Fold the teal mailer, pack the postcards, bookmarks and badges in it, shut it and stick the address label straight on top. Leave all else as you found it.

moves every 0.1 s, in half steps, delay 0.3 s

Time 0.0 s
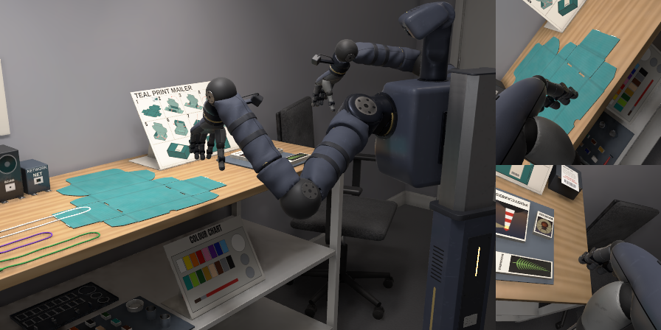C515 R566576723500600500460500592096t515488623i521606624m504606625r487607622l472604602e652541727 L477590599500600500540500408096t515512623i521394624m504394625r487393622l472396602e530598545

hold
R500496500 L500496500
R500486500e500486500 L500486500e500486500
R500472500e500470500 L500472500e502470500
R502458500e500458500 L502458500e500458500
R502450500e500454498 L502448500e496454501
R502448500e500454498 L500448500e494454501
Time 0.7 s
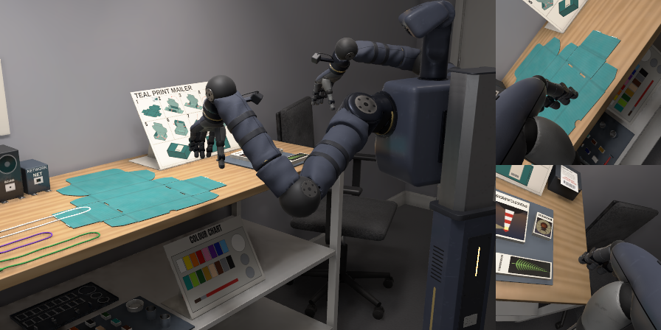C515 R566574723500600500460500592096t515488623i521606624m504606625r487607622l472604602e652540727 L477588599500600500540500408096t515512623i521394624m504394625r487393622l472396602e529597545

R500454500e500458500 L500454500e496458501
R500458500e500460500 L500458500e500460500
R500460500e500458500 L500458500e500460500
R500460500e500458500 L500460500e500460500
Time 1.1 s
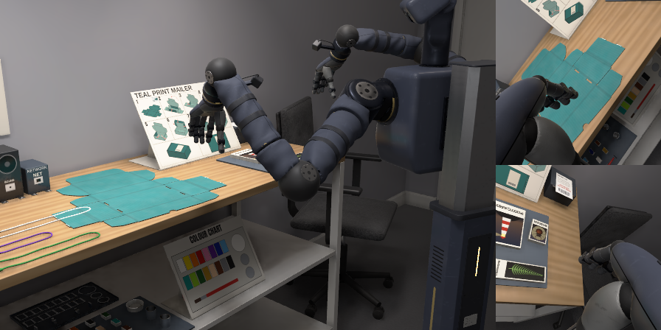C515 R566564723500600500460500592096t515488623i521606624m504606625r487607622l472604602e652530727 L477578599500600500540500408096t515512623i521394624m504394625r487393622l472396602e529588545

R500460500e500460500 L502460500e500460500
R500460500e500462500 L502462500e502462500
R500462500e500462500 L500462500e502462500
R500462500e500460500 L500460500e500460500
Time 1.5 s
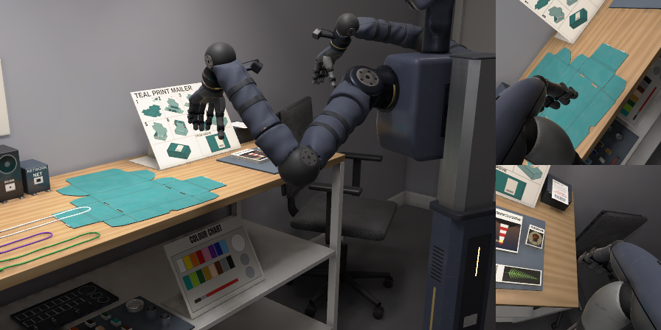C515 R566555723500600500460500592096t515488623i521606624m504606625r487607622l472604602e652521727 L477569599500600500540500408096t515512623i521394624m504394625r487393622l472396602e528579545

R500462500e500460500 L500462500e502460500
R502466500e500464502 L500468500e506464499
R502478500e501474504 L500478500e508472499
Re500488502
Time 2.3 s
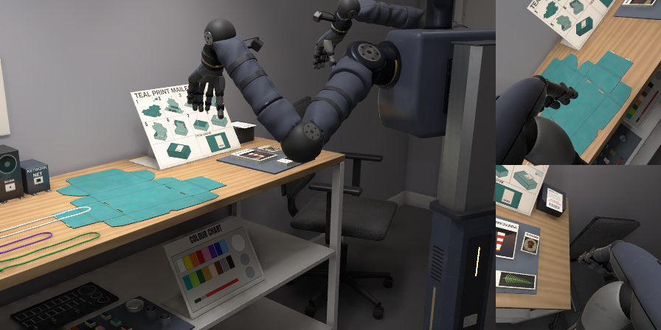C515 R566543723500600500460500592096t515488623i521606624m504606625r487607622l472604602e652507727 L477557599500600500540500408096t515512623i521394624m504394625r487393622l472396602e530565545

B500500499
B500500495
B500500488
B500500480
L503498504 B500500472
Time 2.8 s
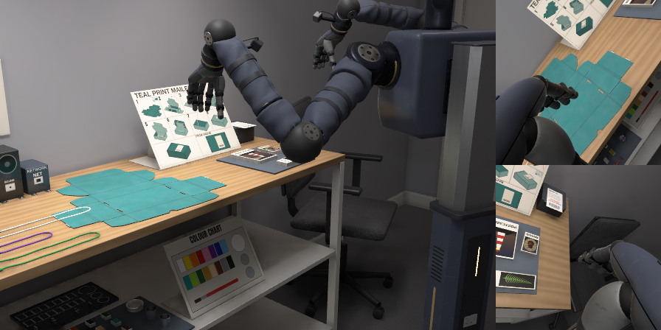C515 R566543723500600500460500592096t515488623i521606624m504606625r487607622l472604602e652507727 L477557599500600500540500408096t515512623i521394624m504394625r487393622l472396602e530565545

L503498504 B500500464
R502500502 B500500457
B500500451
R502500502 B500500445
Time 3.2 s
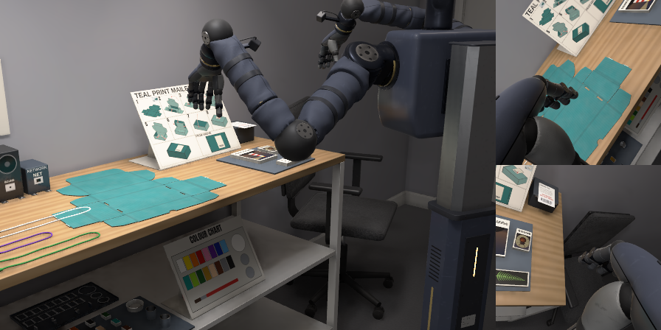C515 R572543726500600500465500594096t515488623i521606624m504606625r487607622l472604602e658507726 L477557607500600500535500406096t515512623i521394624m504394625r487393622l472396602e526565551

L500500502 B500500439
B500500434
B500500430
R504500499 B500500425
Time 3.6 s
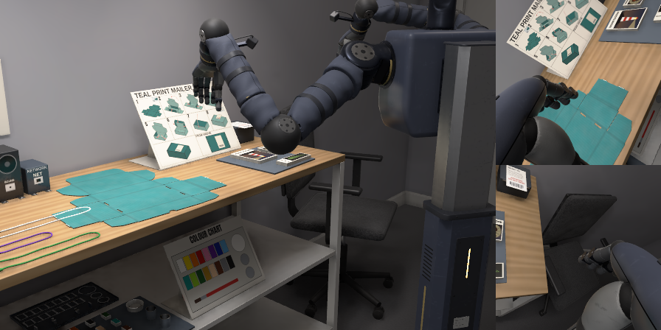C515 R589543733500600500479500598096t515488623i521606624m504606625r487607622l472604602e674507721 L477557629500600500521500402096t515512623i521394624m504394625r487393622l472396602e518565566

L502498500 B500500421
B500500419
B500500417
B500500415
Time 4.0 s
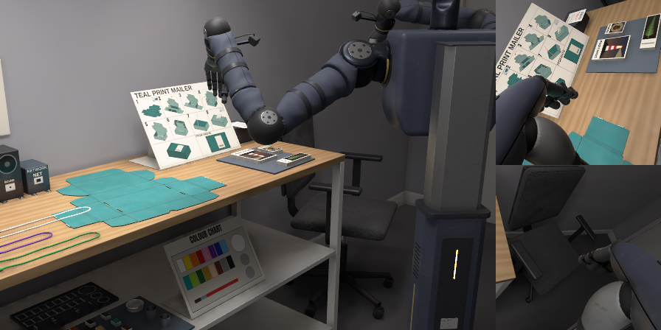C515 R611543739500600500496500600096t515488623i521606624m504606625r487607622l472604602e695507710 L483557656500600500504500400096t515512623i521394624m504394625r487393622l472396602e511565590

B500500414
B500500414
B500500415
B500500416
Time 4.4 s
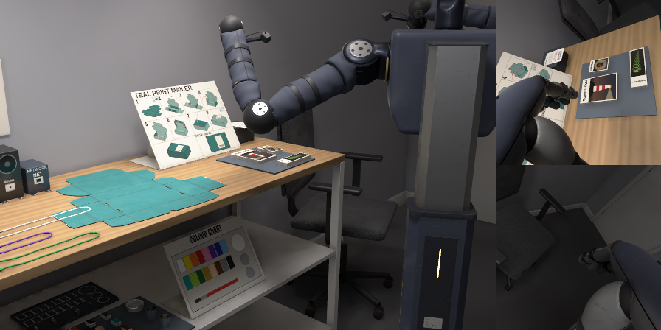C515 R646543740500600500524500597096t515488623i521606624m504606625r487607622l472604602e717507692 L500557695500600500476500403096t515512623i521394624m504394625r487393622l472396602e509565620

B500500418
B500500421
B500500425
B500500429
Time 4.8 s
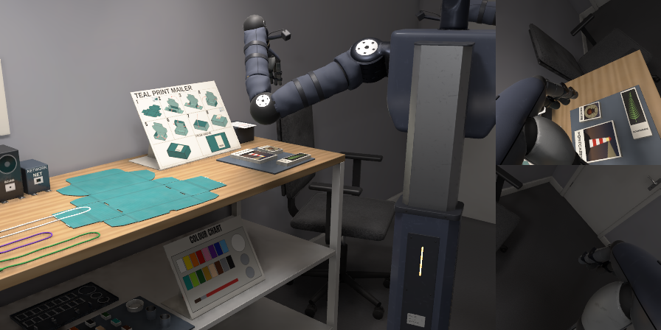C515 R677543732500600500547500588096t515488623i521606624m504606625r487607622l472604602e734507668 L524557725500600500453500412096t515512623i521394624m504394625r487393622l472396602e514565651

B500500433
B500500439
R498498500 B500500445
B500500451
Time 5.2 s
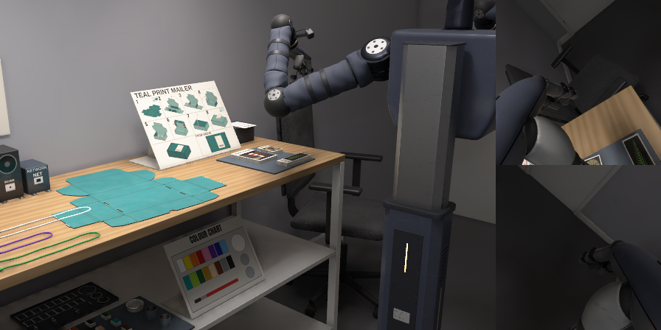C515 R700543721500600500564500577096t515488623i521606624m504606625r487607622l472604602e743507644 L549557744500600500436500423096t515512623i521394624m504394625r487393622l472396602e526565676

L498500498 B500500457
B500500464
B500500472
R498500500 L498500500 B500500480
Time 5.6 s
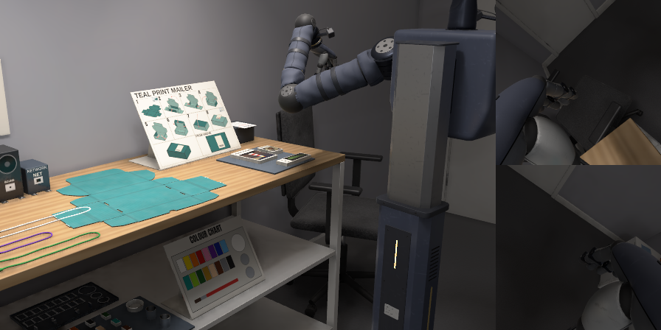C515 R719543706500600500577500563096t515488623i521606624m504606625r487607622l472604602e747507625 L575557757500600500423500437096t515512623i521394624m504394625r487393622l472396602e538565693

B500500488
R498500502 L496500499 B499500495
B495500499
B486500500
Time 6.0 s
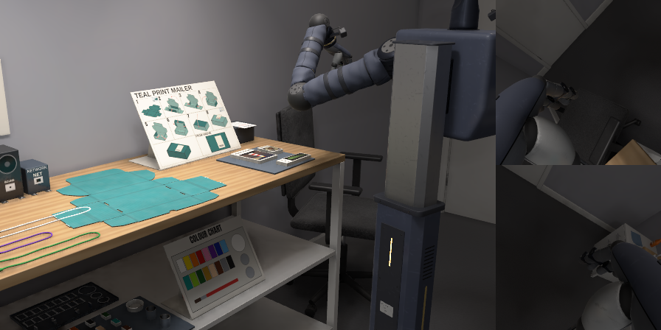C515 R726543698500600500582500557096t515488623i521606624m504606625r487607622l472604602e747507614 L587557761500600500418500443096t515512623i521394624m504394625r487393622l472396602e545565700

B475500501
B465500501
B456500501
B448500500
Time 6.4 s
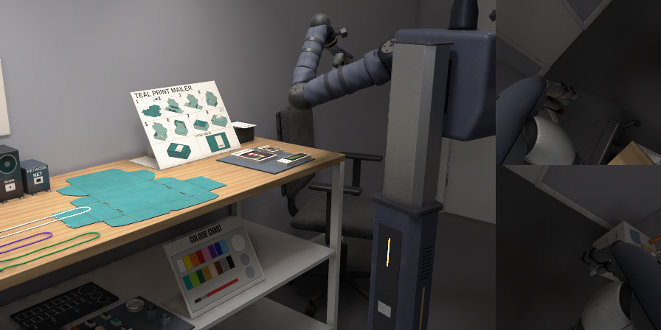C515 R726543696500600500583500555096t515488623i521606624m504606625r487607622l472604602e745507612 L588557761500600500417500445096t515512623i521394624m504394625r487393622l472396602e544565700

B442500500
B437500501
B433500501
B430500501
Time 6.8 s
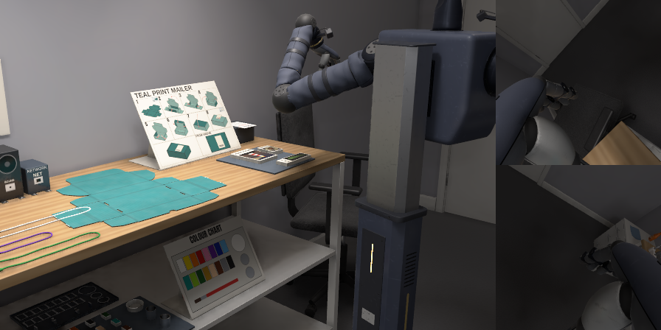C515 R710543686500600500583500556096t515488623i521606624m504606625r487607622l472604602e730507602 L572557751500600500417500444096t515512623i521394624m504394625r487393622l472396602e529565690

B430500501
B431500501
L502500502 B434500500
B438500500
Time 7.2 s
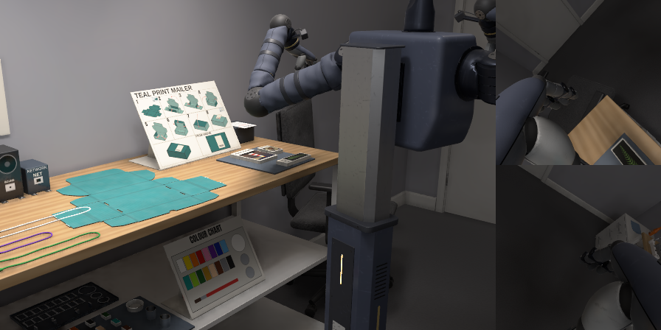C515 R687543670500600500583500556096t515488623i521606624m504606625r487607622l472604602e707507587 L549557735500600500417500444096t515512623i521394624m504394625r487393622l472396602e506565674

B444500500
B452500501
B460500500
B469500500
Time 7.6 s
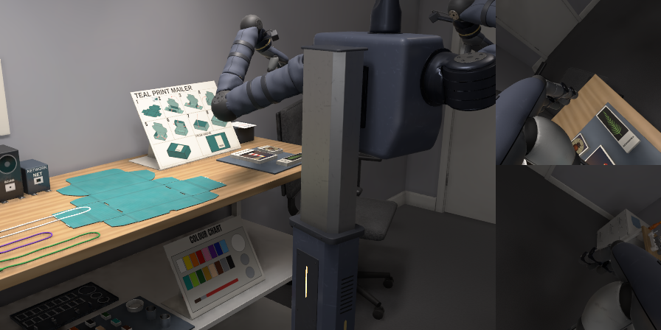C515 R666543656500600500583500556096t515488623i521606624m504606625r487607622l472604602e683507571 L527557721500600500417500444096t515512623i521394624m504394625r487393622l472396602e482565658

B479500500
B490500500
B498500502
B501500507
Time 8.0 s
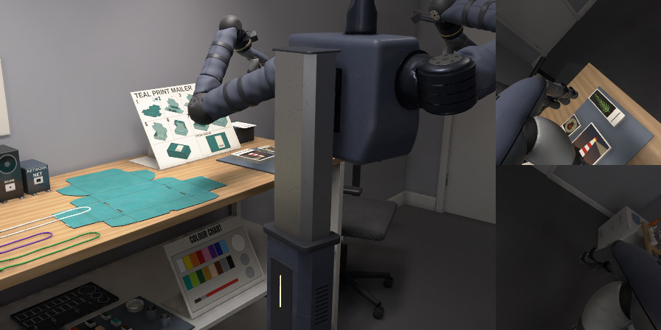C515 R648542644500600500583500556096t515488623i521606624m504606625r487607622l472604602e669507562 L510557709500600500417500444096t515512623i521394624m504394625r487393622l472396602e467565648

B501500513
B500500519
B500500525
R496498499 L496500497 B500500532
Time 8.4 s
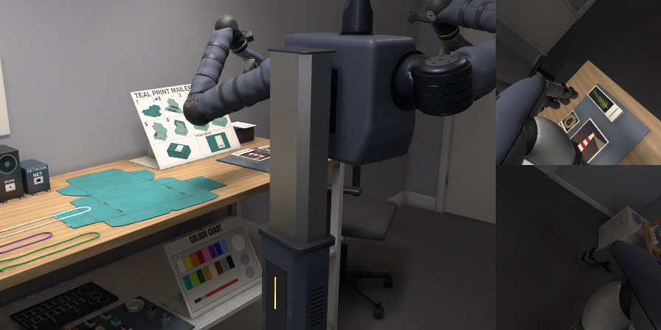C515 R646543644500600500582500557096t515488623i521606624m504606625r487607622l472604602e667507561 L507557707500600500418500443096t515512623i521394624m504394625r487393622l472396602e465565646

L498500498 B500500537
R500502502 B500500542
B500500547
B500500553
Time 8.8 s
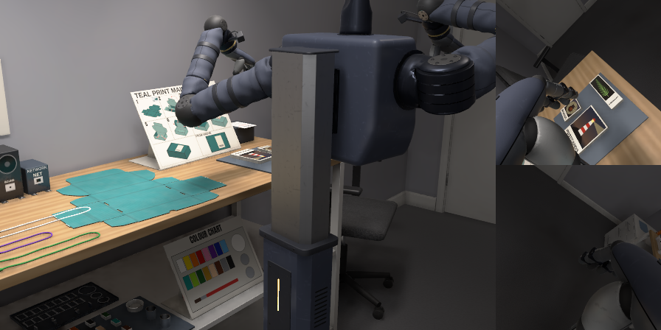C515 R640543651500600500578500562096t515488623i521606624m504606625r487607622l472604602e666507569 L496557704500600500422500438096t515512623i521394624m504394625r487393622l472396602e459565640

B500500558
R498498500 L498500498 B500500562
B500500566
B500500570
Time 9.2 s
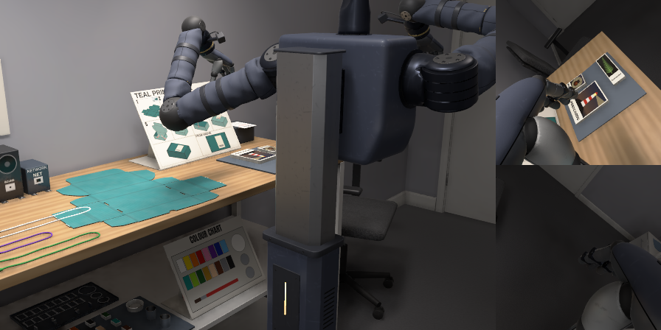C515 R626543662500600500569500572096t515488623i521606624m504606625r487607622l472604602e664507585 L477557695500600500431500428096t515512623i521394624m504394625r487393622l472396602e449565626

B500500574
B500500577
L498500498 B500500580
B500500582
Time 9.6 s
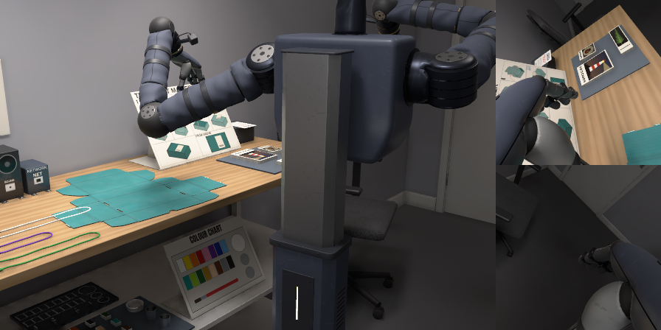C515 R605543675500600500554500584096t515488623i521606624m504606625r487607622l472604602e656507606 L452557678500600500446500416096t515512623i521394624m504394625r487393622l472396602e438565605

B500500584
R500500498 B500500586
B500500587
B500500588
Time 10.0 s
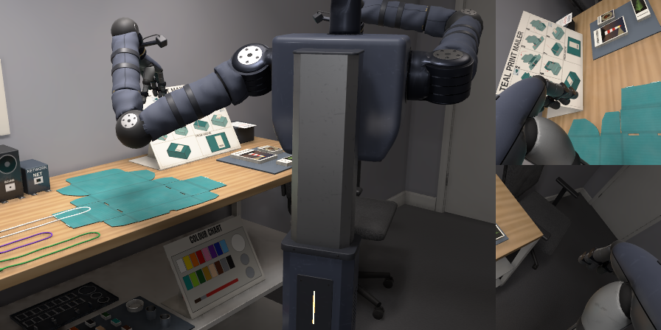C515 R576543684500600500533500594096t515488623i521606624m504606625r487607622l472604602e643507630 L427557652500600500467500405096t515512623i521394624m504394625r487393622l472396602e430565577

B500500588
B500500588
B500500587
B500500586
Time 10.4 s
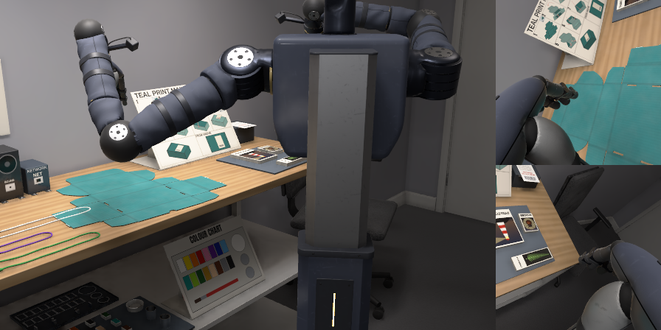C515 R544543687500600500508500600096t515488623i521606624m504606625r487607622l472604602e622507651 L408557617500600500492500400096t515512623i521394624m504394625r487393622l472396602e430565546

B500500585
B500500583
B500500580
B500500577
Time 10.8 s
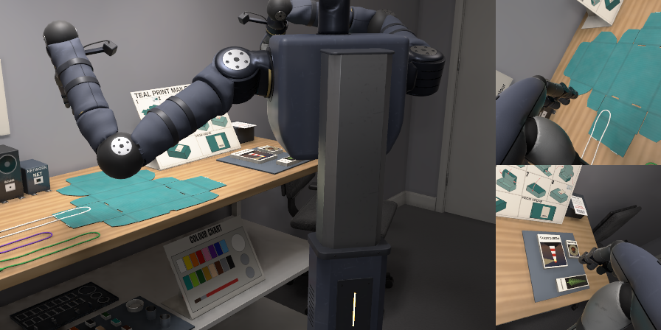C515 R512543680500600500482500598096t515488623i521606624m504606625r487607622l472604602e596507666 L398557579500600500518500402096t515512623i521394624m504394625r487393622l472396602e437565516

B500500575
B500500571
B500500567
L500498502 B500500562
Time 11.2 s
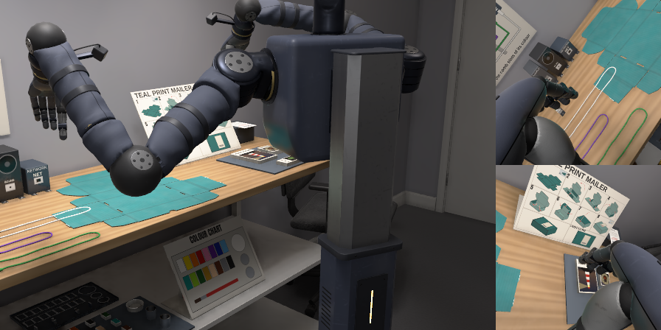C515 R487543670500600500462500592096t515488623i521606624m504606625r487607622l472604602e570507673 L397557546500600500538500408096t515512623i521394624m504394625r487393622l472396602e451565490

B500500558
B500500553
B500500549
B500500543
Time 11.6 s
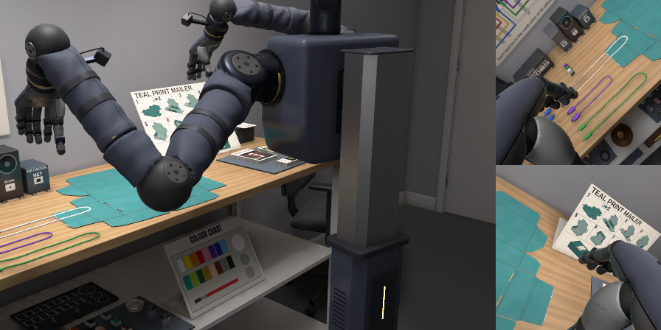C515 R466543654500600500444500583096t515488623i521606624m504606625r487607622l472604602e546507675 L403557515500600500557500418096t515512623i521394624m504394625r487393622l472396602e466565471

R502500502 L500500502 B500500538
B500500532
B500500526
R500500502 B500500519
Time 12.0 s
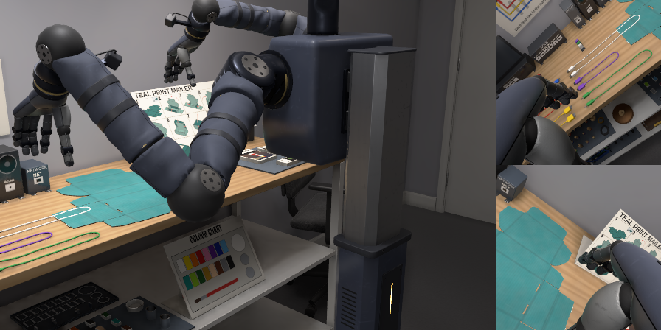C515 R451543638500600500430500572096t515488623i521606624m504606625r487607622l472604602e530507673 L412557491500600500570500428096t515512623i521394624m504394625r487393622l472396602e480565460

B500500514
R501500504 L501500504 B500500508
hold
R502500502
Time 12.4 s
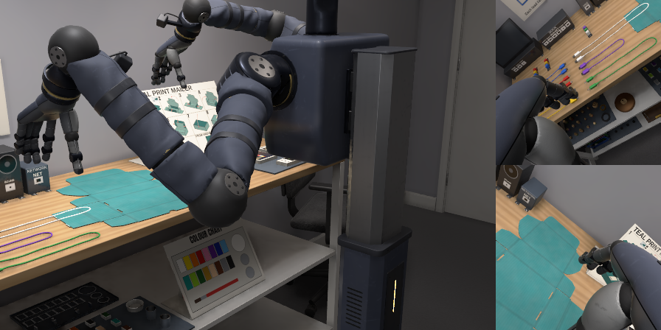C515 R445543630500600500425500566096t515488623i521606624m504606625r487607622l472604602e521507671 L418557480500600500575500434096t515512623i521394624m504394625r487393622l472396602e488565454

L500498500
hold
hold
hold
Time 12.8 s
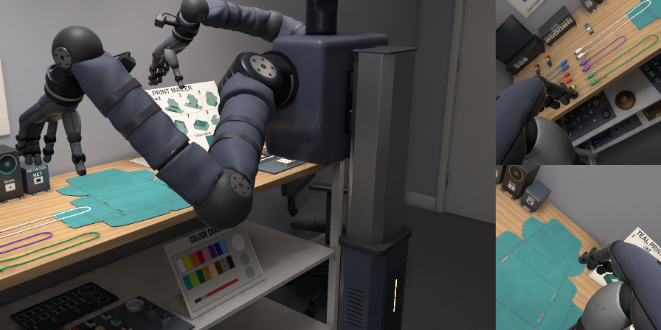C515 R444543629500600500424500565096t515488623i521606624m504606625r487607622l472604602e519507671 L420557479500600500576500435096t515512623i521394624m504394625r487393622l472396602e490565454

Lt500501500i500499500
Lt500506498i500493497m500496498r500499499
Lt500514493i500484491m500489494r500492496l500496497
Lt502520487i500479485m500481487r500484490l499489492
Lt501518486i500483487m500481486r500482488l499485488
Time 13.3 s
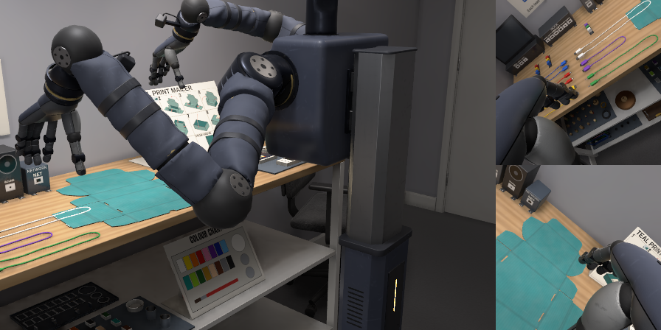C515 R444543629500600500424500565096t515488623i521606624m504606625r487607622l472604602e519507671 L419557479500600500576500435096t515512623i521394624m504394625r487393622l472396602e490565454

Lt497511490i500490489r500488491l498485486
Lt499504495m500494494r500493494
Li500497497r500495495
Lm500499499r500496496l499497496
